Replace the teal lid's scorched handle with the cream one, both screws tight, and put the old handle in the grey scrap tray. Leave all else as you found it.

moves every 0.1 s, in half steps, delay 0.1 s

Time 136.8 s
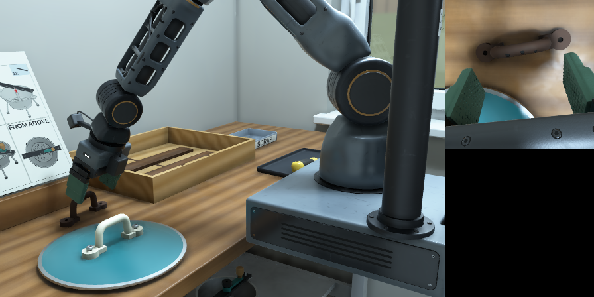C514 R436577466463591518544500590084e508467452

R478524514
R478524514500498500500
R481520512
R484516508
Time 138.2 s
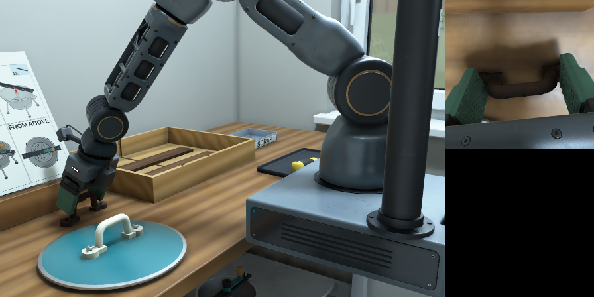C514 R429584470463591517543500590072e502474455

R500500500500500500490
R500500500500500500490
R500500500500500500490
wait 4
R500492500
R500484500
R503470501
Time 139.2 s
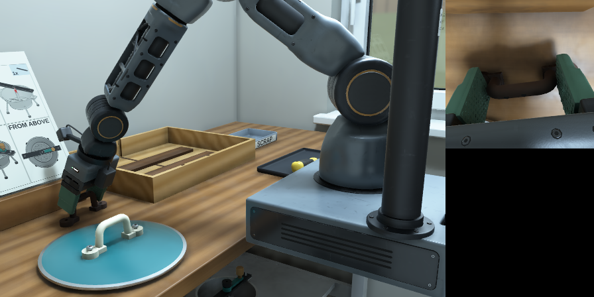C514 R429584470463591517543500590071e502474455

R505456504
R511444517
R519438533502502499500
R535436556502504499500
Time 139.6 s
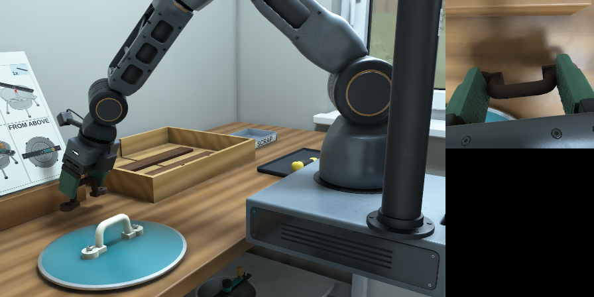C514 R430575471463591517543500590071e507468455

R548438577500506500500
R555442591500508500500
R560446595500510500500
R561452597500508500500
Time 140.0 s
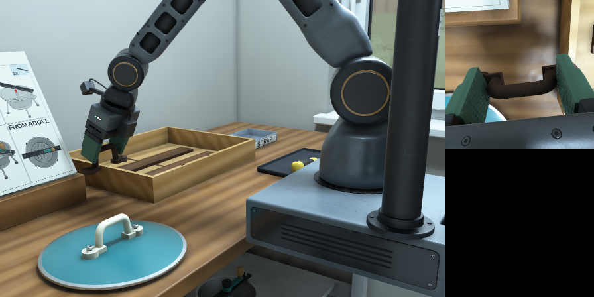C514 R440561486464591519547500588071e519459460

R562456599502508499500
R562462599501508497500
R561466597501508497500
R562472599502510499500
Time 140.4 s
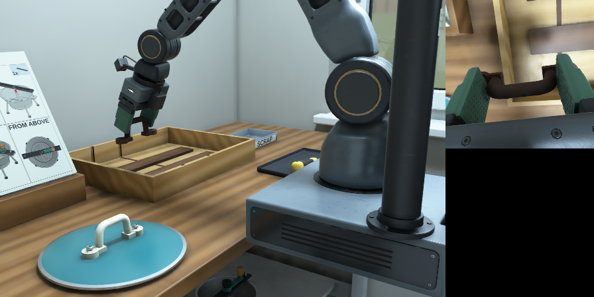C514 R453551508465591521552500585071e530454465

R562478599500510500500
R562482599500508500500
R561488597502508499500
R561494597502508499500
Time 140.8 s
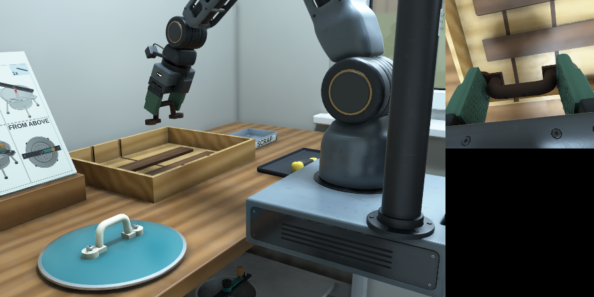C514 R468546532466591523558501581071e537453473

R561496597502508499500
R563502598502510499500
R563508598500510500500
R561514597500508500500
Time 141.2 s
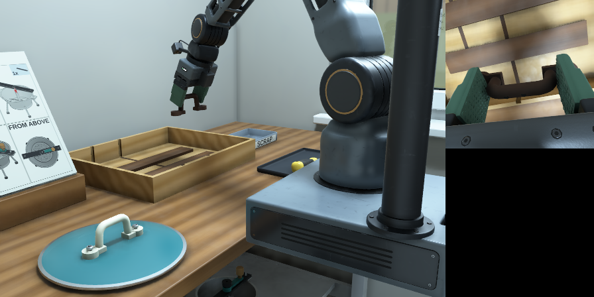C514 R480545550468591525563500578071e539455479

R561518597501508497500
R561524597502508499500
R562530596500508500500
R562534594500508500500
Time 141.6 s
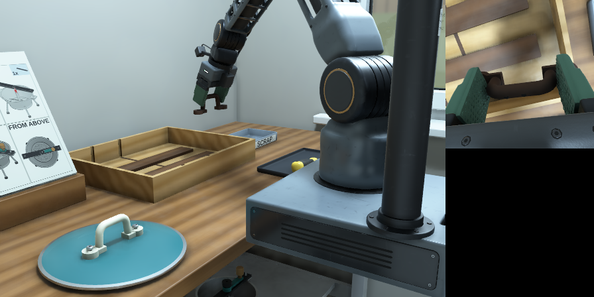C514 R494549572470591527567500574071e541462492

R561538597502510499500
R561542597502510499500
R560548595502508499500
R559554593502508499500
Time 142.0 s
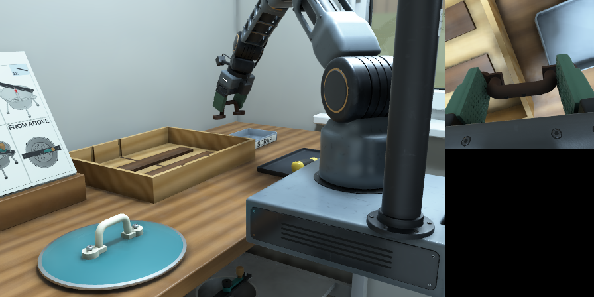C514 R507558593472591529572501569071e544474506

R556558588500508500500
R546556573500506500500
R534548554502506499500
R518532531
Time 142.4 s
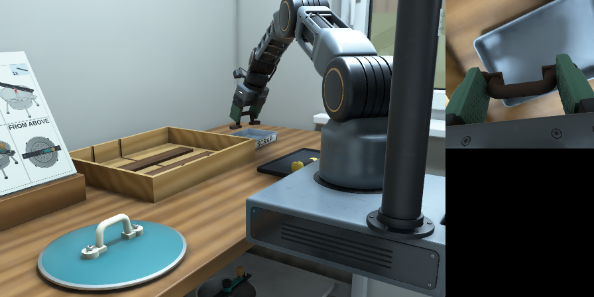C514 R521571614473592530576501565071e548497521

R505520515
hold
R500504500
hold
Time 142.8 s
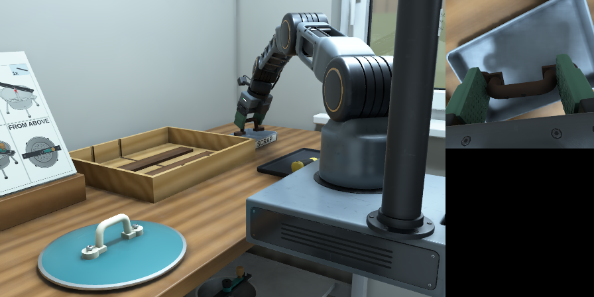C514 R522575617474591531576500564071e549501523

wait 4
R497498499
hold
hold
hold
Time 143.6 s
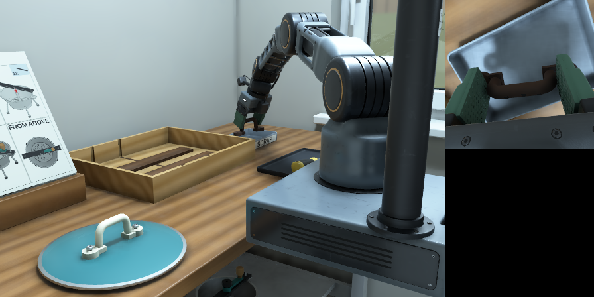C514 R522575617474591531576500564071e548501522

R503506501
R504512503501500502500
R505522504
R507530505499500503500
R506532504
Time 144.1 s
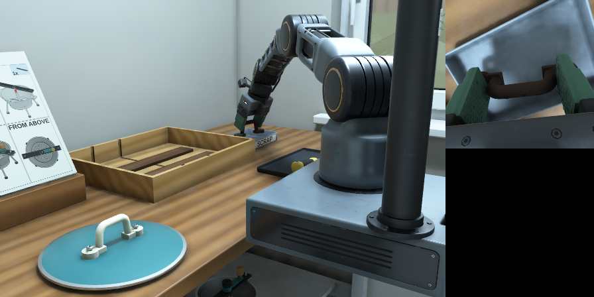C514 R522578617473591531576500564071e549503523

R505526502501500502500
R503516501
R500508500
R500504500
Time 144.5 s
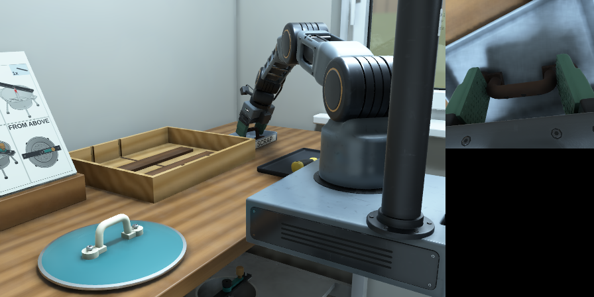C514 R524583618472591531576501564071e550507524

hold
hold
R500502500500500500513
hold
hold
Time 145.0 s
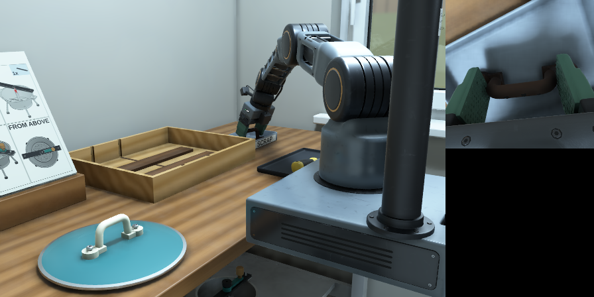C514 R524584618472591531577502564071e550507524

hold
hold
hold
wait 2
R503492496
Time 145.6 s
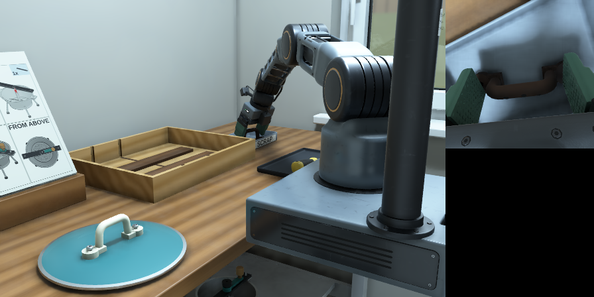C514 R524584618472591531576502564084e550507524

R507484492
R512470485
R519458479
R520448469498504501500
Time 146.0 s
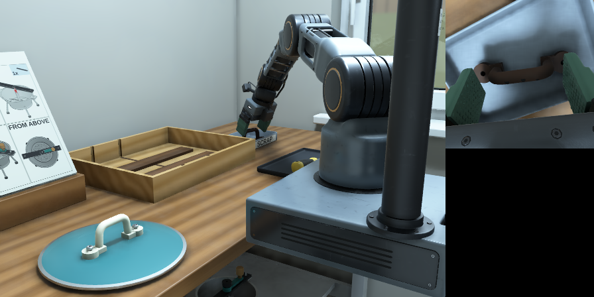C514 R526579615472591531577501564084e550502523

R520446460494512501500
R521456440487524502500
R523470418481536503500
R527486399475548504500
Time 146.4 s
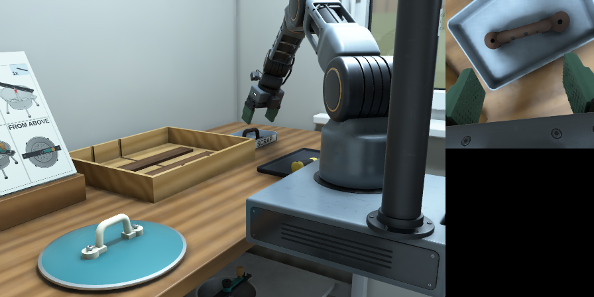C514 R530569604475592529584506553084e552485516

R530498383472556503500
R531502376471558501500
R530502375473560500500
R531504376475562499500
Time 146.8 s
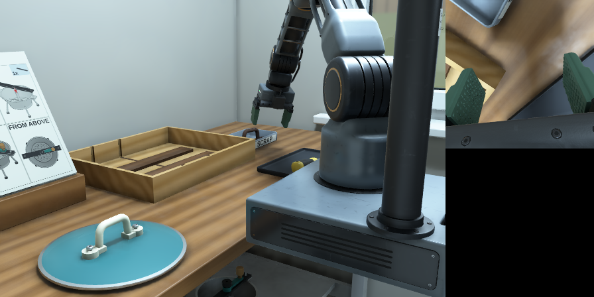C514 R537568578484597519598514512084e554469504

R531504376476560497500
R530502375477562494500
R529502377478562493500
R528510387483556493500
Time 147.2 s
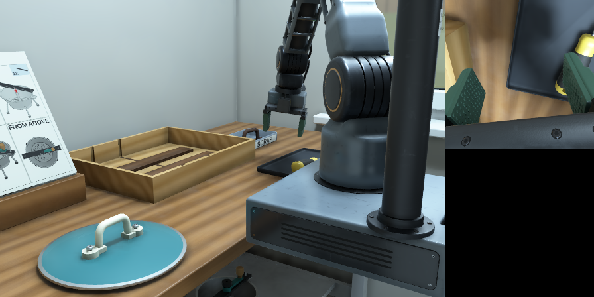C514 R545568547494600507591508458084e556456487

R523520405487546493500
R516530431490532494500
R511536452492518497500
R506530477497508499500
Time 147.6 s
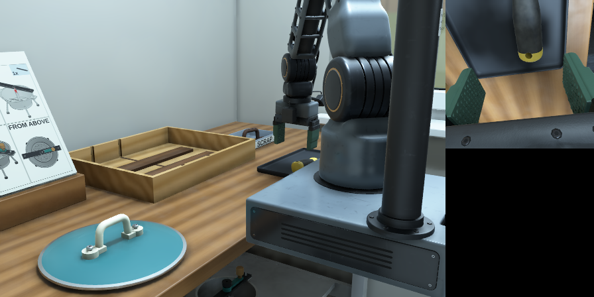C514 R548573532499600501578501438084e556453483

R503520489
R500510496
hold
hold
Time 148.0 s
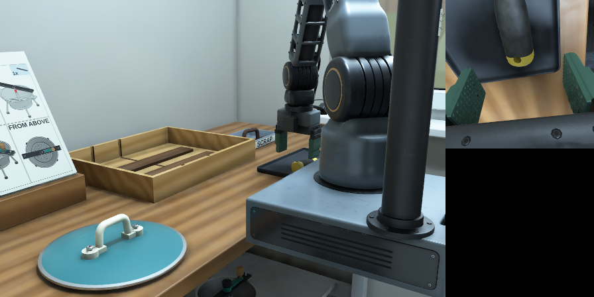C514 R549577529500600500577500436084e556454485

hold
R501502502500500500468
R502506504
R505514506
R508520507
R509526509
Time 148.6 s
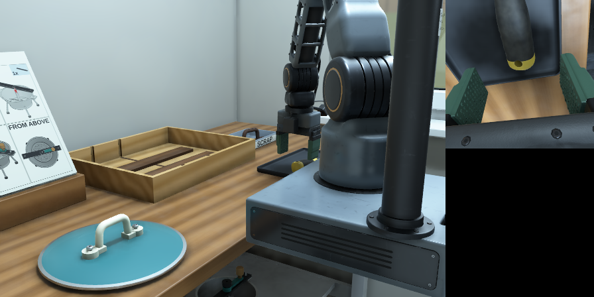C514 R549578530500600500577501436074e556455487

R508528512
R507528510
R508528507
R506526504
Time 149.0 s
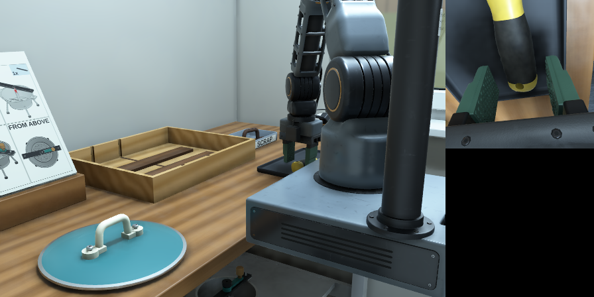C514 R551585532500600500577500436052e556460494

R502522504
R501514502
R500508500
hold
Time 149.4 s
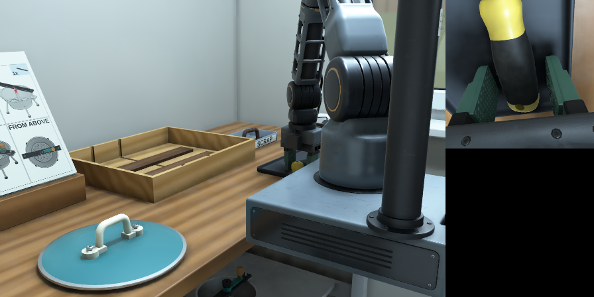C514 R552589533500600500577500436052e556462497

hold
hold
R500500500500500500495
hold
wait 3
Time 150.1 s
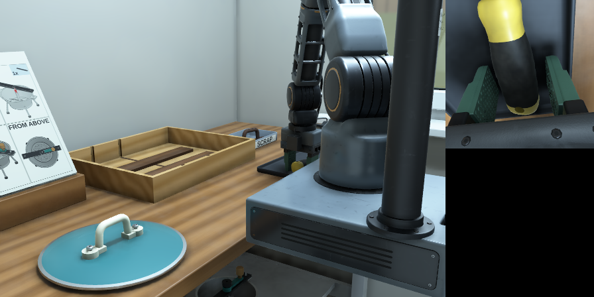C514 R552589533500600500577500436047e556462497

R500500500500500500495
hold
R500500500500500500495
hold
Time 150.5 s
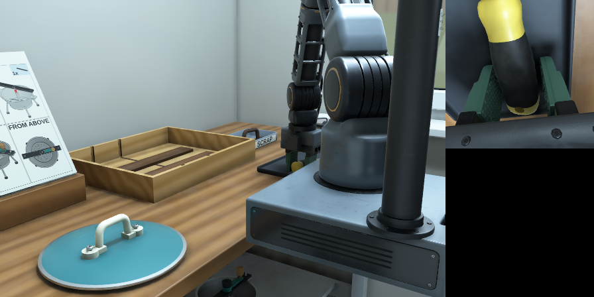C514 R552589533500600500577500436038e556462497

R500500500500500500495
hold
R500500500500500500495
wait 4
R496488502495504503500
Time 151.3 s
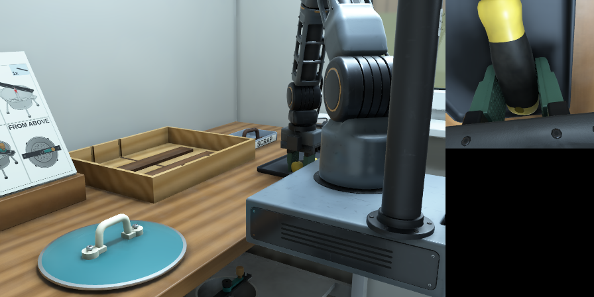C514 R552589533500600500577500436033e556462497

R491476505488508508500
R486464512483512515500
R482454518479516520500
R478440527475524526500
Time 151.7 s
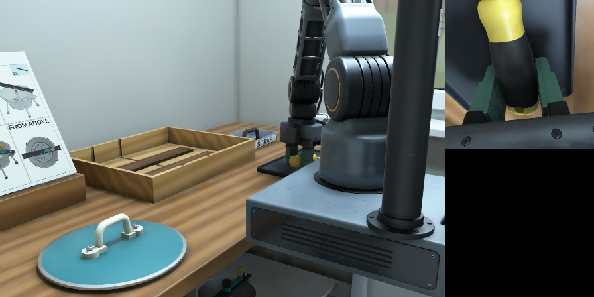C514 R550585534493600493573500431033e557461496

R478434536473530534500
R485430546471534540500
R493430553471538544500
R503432555474540547500
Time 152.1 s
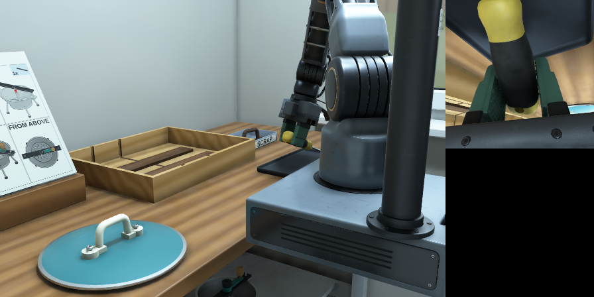C514 R546570542466591477556500417033e562462497

R515434555477542548500
R529438553483542549500
R541444549486544552500
R550452540491546554500
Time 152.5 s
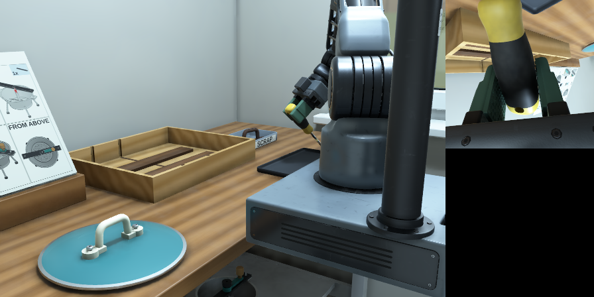C514 R550554556425564483523501403033e575468502

R558460531496544554500
R564470519500544552500
R564478508503544550500
R563486495506542546500
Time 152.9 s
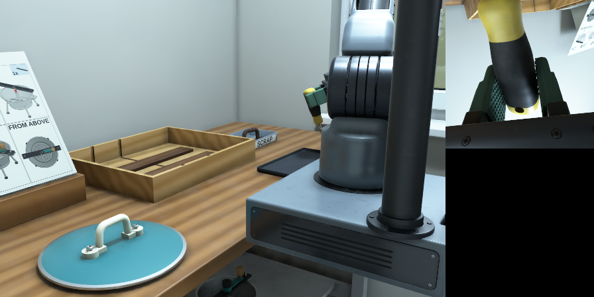C514 R561546562406533508492501400033e584471502

R558494486510538542500
R549502482512532537500
R539506480510528529500
R528508481509522522500
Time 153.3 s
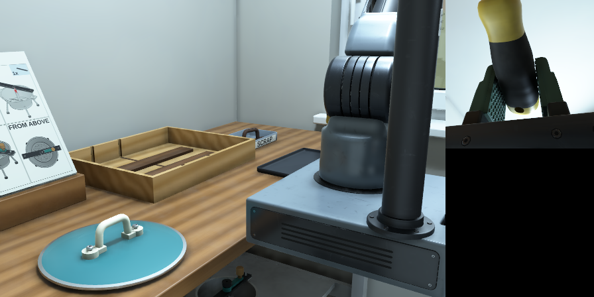C514 R574544560407500537463500407033e594475501

R520506483508516516500
R512508489505510511500
R505508493503504505500
R501508497498502496500
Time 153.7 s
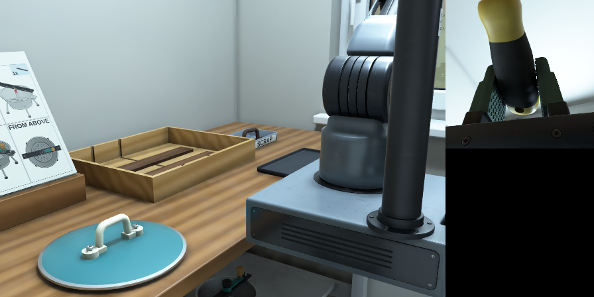C514 R579546556414485549450500413033e599478501

R498510501491500487500
R496510502485500474500
R496512502479500463500
R498512501475500456500
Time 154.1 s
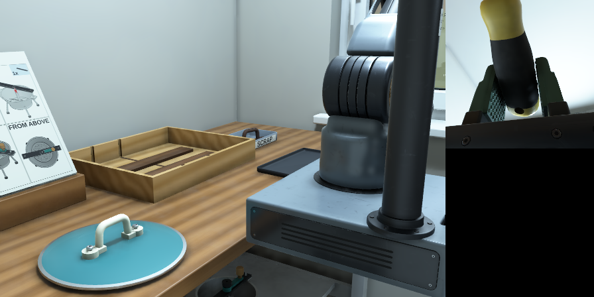C514 R579547556414499550450500414033e597472497

R500512500471500452500
R500510500470500450500
R500508500472500449505
R503506501472502449500
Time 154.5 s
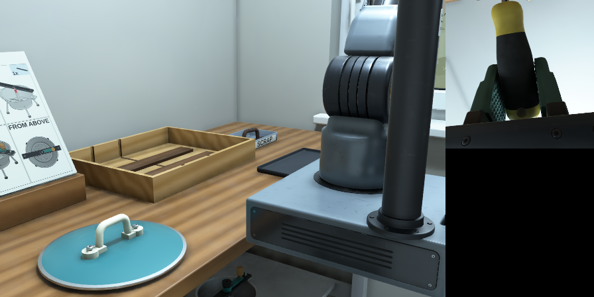C514 R579549556420539546450499413032e588461489

R503506501473502451500
R502506499474500453500
R504506498475500456500
R504504500478500462500
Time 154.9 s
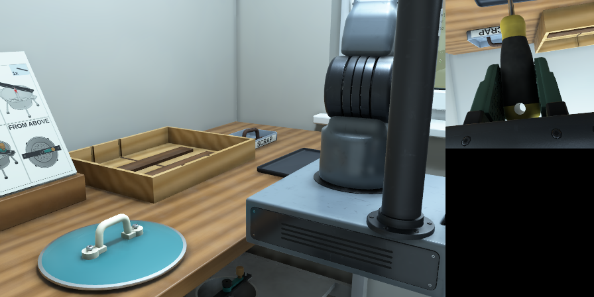C514 R580550555438570536450500413032e581456484

R503504501481500467500
R503502501486500473500
R502502499491502482500
hold
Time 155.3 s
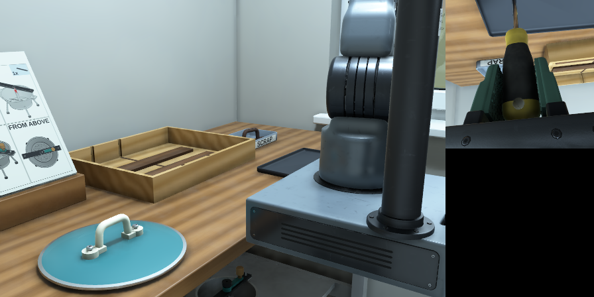C514 R581551555459588524450500413032e576454482

R500500500499500498500
hold
hold
R500492500500500500490
R500478500
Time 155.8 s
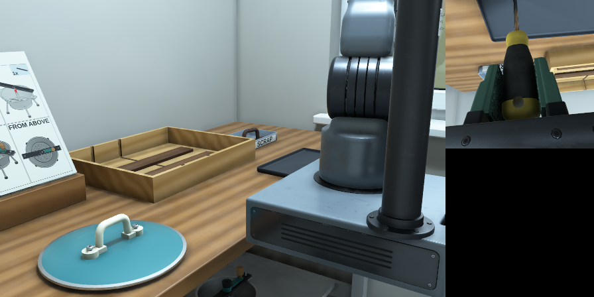C514 R581551555461589523450500414032e575454482

R500456500
R499438498502498499500
R490434489501488497500
R477436478503474496500
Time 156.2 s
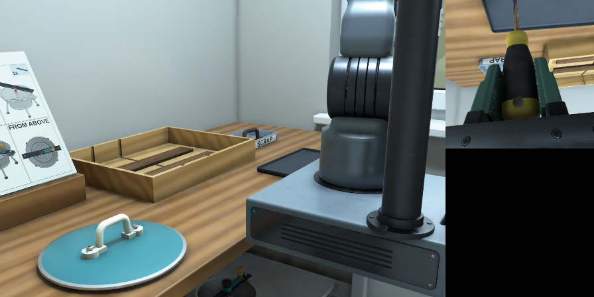C514 R581540555461589523451501413031e573451476

R459450460506450495500
R443470441508430494500
R428488429509412491500
R419498420510400488500
